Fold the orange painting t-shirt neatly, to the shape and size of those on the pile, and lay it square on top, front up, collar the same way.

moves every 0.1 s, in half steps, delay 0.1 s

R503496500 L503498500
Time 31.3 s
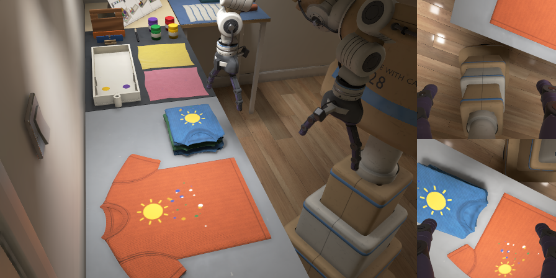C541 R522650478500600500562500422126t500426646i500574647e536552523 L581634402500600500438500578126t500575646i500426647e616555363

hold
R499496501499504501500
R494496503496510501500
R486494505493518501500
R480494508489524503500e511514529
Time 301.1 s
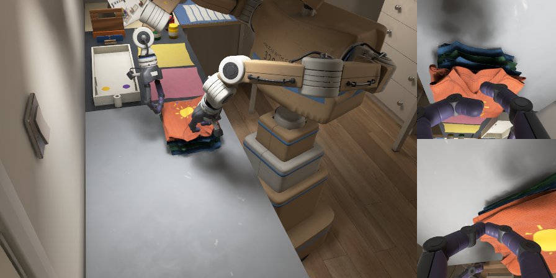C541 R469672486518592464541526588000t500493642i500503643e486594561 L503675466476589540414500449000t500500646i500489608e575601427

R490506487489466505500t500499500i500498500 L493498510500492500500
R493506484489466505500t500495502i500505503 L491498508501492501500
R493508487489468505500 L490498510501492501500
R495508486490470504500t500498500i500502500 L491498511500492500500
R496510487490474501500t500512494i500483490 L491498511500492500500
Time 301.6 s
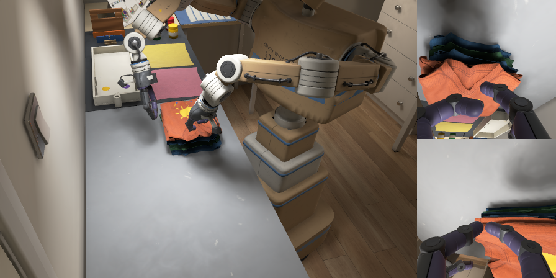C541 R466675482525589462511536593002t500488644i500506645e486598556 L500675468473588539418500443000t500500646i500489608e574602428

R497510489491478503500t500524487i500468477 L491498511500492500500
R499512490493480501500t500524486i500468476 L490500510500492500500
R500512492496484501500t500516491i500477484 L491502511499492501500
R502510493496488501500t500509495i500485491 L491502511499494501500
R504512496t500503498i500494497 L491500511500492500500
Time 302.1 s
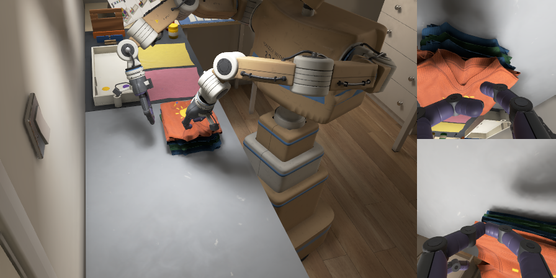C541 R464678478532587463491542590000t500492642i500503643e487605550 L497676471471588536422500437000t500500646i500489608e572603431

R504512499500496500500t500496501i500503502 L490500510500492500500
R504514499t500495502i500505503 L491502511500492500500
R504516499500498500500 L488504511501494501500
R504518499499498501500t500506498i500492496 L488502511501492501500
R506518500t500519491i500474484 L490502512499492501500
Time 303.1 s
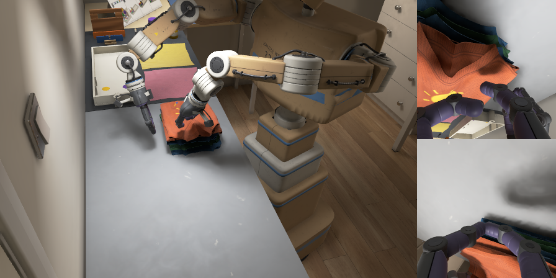C541 R465687477534587464487542590000t500493642i500503643e488613546 L490678475467589533430500429000t500500646i500489608e567606437

Rt500495501i500505502 L506496500
Ri500505502
Rt500498500i500502501
Rt500512495i500483491
Rt500523488i500468478
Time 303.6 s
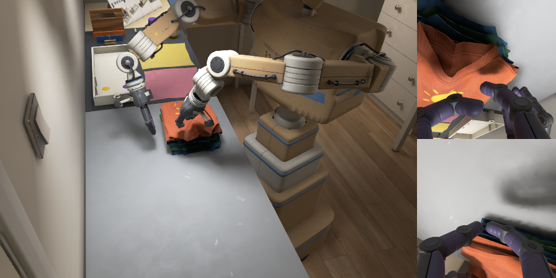C541 R465687477534587464487542590003t500488643i500507645e488613546 L490678475466588532430500429000t500500646i500489608e567606437

R506496503t500524486i500468475
R507496504t500516491i500476484
Rt500509495i500484491
Rt500502499i500493497
Rt500496501i500503501
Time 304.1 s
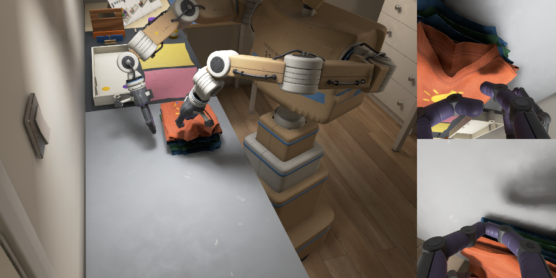C541 R465687477534587464487542590000t500492642i500503643e487612547 L490678475466588532430500429000t500500646i500489608e567606437

Rt500495502i500505503
Ri500505502
Rt500507497i500490495
Rt500520490i500473482
Rt500526485i500465473
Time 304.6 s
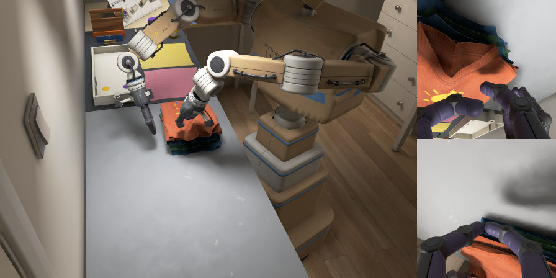C541 R465687477534587464487542590000t500491642i500503643e487612547 L490678475466588532430500429000t500500646i500489608e567606437

Rt500518490i500474482
Rt500511494i500482489
Rt500504498i500491496
Rt500498501i500500501
Rt500495502i500505503
Rt500496501
Rt500500499i500500499
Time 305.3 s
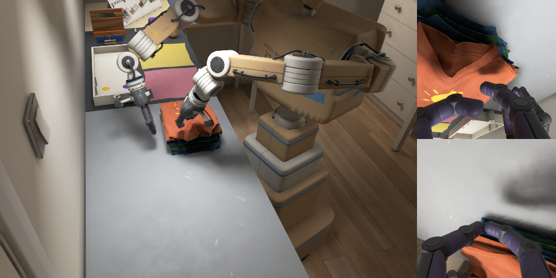C541 R465687477534587464487542590000t500489644i500506645e487612547 L490678475466588532430500429000t500500646i500489608e567606437

Rt500514493i500481488
Rt500524487i500467476
Rt500523486i500468475
Rt500517491i500475483
Rt500510495i500483490
Rt500503498i500492496
Rt500497501i500501501
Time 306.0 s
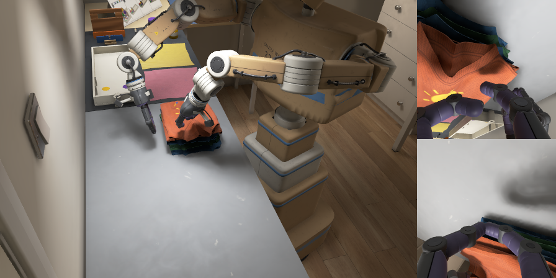C541 R465687477534587464487542590000t500492642i500503643e487612547 L490678475466588532430500429000t500500646i500489608e567606437

Rt500494502i500505503
hold
Rt500500501i500501500
Rt500514494i500482489
Rt500525487i500467477
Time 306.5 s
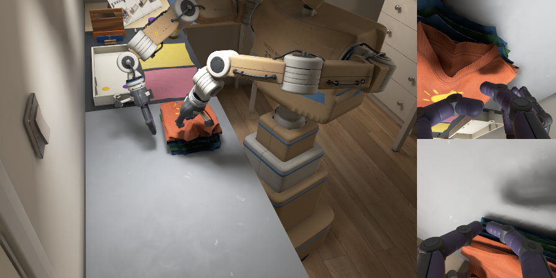C541 R465687477534587464487542590001t500488644i500506645e487612547 L490678475466588532430500429000t500500646i500489608e567606437

Rt500524485i500467475
Rt500518490i500475483
Rt500511494i500483490
Rt500504497i500492496
Rt500498500i500501501
Rt500495502i500505503
Ri500505503
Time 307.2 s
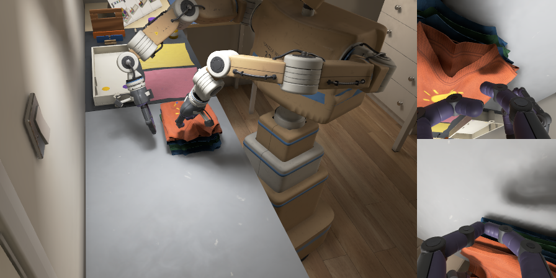C541 R465687477534587464487542590000t500490643i500504643e487612547 L490678475466588532430500429000t500500646i500489608e567606437

Rt500505498i500494497
Rt500518491i500476485
Rt500527484i500464472
Rt500521488i500471479
Rt500514493i500479487
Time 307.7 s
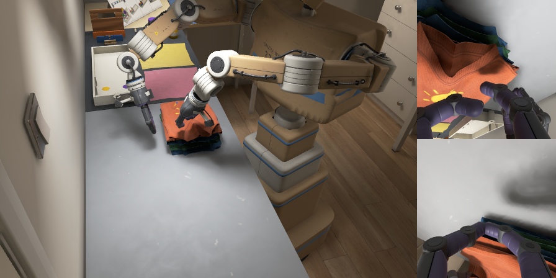C541 R465687477534587464487542590000t500493642i500503643e487612547 L490678475466588532430500429000t500500646i500489608e567606437

Rt500507496i500487493
Rt500500499i500497499
Rt500495501i500505502
Rt500495501
Rt500497501
Rt500511496i500485492
Rt500523488i500469479
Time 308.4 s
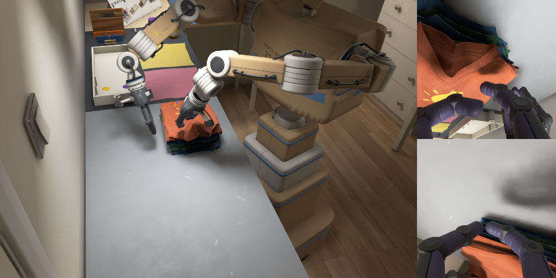C541 R465687477534587464487542590004t500487643i500507645e487612547 L490678475466588532430500429000t500500646i500489608e567606437

Rt500525485i500466474
Rt500517490i500475483
Rt500510495i500484491
Rt500503498i500492496
Rt500497501i500502501
Rt500495502i500505503
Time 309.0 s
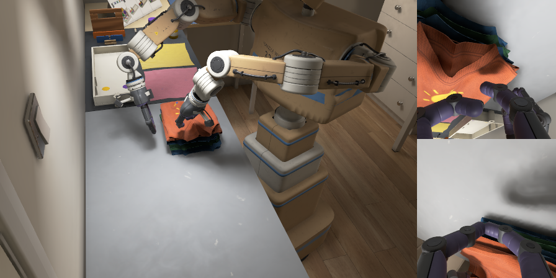C541 R465687477534587464487542590000t500491642i500503643e487612547 L490678475466588532430500429000t500500646i500489608e567606437

hold
Rt500505498i500494497
Rt500518491i500476485
R506500500t500515493i500479487 L503502500
R507504499t500503499i500495497 L501508501
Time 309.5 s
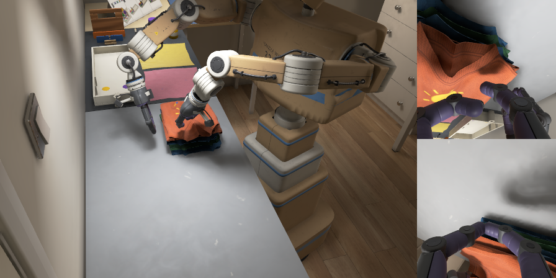C541 R465687477534587464487542590000t500492642i500503643e487612547 L490678475466588532430500429000t500500646i500489608e567606437

R509508497t500491503i500511503 L500514500
R510508496t500487503i500517504 L500514500
R510508496 L500514500
R510508496t500495501i500509502 L500512500
R509506497t500500501i500502501 L500510500
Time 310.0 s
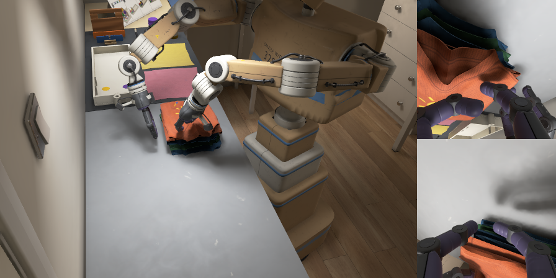C541 R466690476534587464487542590022t500480645i500518647e488614546 L490682475467588532430500429000t500500646i500489608e566608437

R509506497t500502500i500499500 L501508501
R507504499 L501506501
R508504500t500502500 L503506500
R508502500i500499500 L503504500
R511502500i500498500 L504504502
